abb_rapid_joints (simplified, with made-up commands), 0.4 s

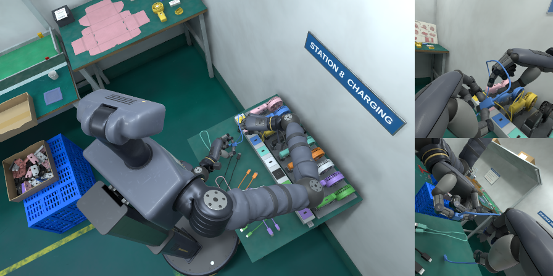R joints 60 33 -81 77 136 -68 -101, 452 -32 169, -16 46 -87, -46 75 48, 8, tips 15 30 124, 15 64 125, 6 43 74, -10 40 66, -21 39 59. L joints 0 10 -71 109 -71 -83 132, 384 -36 155, 75 -38 -54, -60 -73 -32, 4, tips 18 -33 106, 19 -59 108, 7 -45 63, -10 -43 56, -22 -42 51. Torso joints 814. Base. Camera 19 -386 1224, 26 39 -88, 65 -75 -14
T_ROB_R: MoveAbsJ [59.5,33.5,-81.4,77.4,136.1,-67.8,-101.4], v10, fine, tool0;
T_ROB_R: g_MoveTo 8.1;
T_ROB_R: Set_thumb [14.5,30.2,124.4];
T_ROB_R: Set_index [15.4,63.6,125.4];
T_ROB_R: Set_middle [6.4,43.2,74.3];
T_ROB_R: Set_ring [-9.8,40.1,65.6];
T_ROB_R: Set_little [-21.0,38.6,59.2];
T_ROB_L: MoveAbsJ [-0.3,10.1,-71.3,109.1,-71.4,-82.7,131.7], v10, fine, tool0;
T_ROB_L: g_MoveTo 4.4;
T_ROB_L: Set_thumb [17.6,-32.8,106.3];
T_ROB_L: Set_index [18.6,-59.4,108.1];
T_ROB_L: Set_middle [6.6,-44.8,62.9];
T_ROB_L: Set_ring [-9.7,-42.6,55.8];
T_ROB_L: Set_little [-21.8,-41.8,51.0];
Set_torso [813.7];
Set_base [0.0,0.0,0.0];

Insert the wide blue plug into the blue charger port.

T_ROB_R: MoveAbsJ [63.9,22.8,-86.1,65.8,137.5,-76.6,-97.2], v150, fine, tool0;
T_ROB_R: g_MoveTo 8.6;
T_ROB_R: Set_thumb [14.5,30.1,124.3];
T_ROB_R: Set_index [15.3,63.4,125.4];
T_ROB_R: Set_middle [6.4,43.3,74.5];
T_ROB_R: Set_ring [-9.8,40.1,65.8];
T_ROB_R: Set_little [-20.7,38.7,59.2];
T_ROB_L: MoveAbsJ [-1.1,18.5,-66.5,113.5,-57.4,-73.5,143.8], v150, fine, tool0;
T_ROB_L: g_MoveTo 0.0;
T_ROB_L: Set_thumb [17.6,-37.7,103.4];
T_ROB_L: Set_index [20.0,-50.9,103.1];
T_ROB_L: Set_middle [6.6,-44.8,63.0];
T_ROB_L: Set_ring [-9.8,-42.8,55.7];
T_ROB_L: Set_little [-21.2,-41.0,51.0];
